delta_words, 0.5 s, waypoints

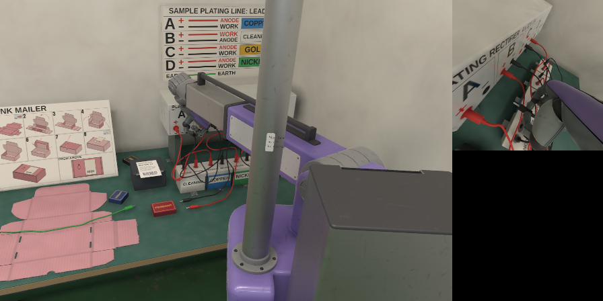R -88 626 1280, -30 95 7, 92 27 28, 0, tips 19 38 104, 19 58 104, 7 33 70, -8 29 64, -17 31 56. Base. Camera 819, 3 47 88, 100 -5 0

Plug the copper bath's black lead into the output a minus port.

R left 9 down 7 away 27 tipaway 1 ccw 3 tipleft 1t502519484i504484489m500500500r500500499l501500501 B500500500
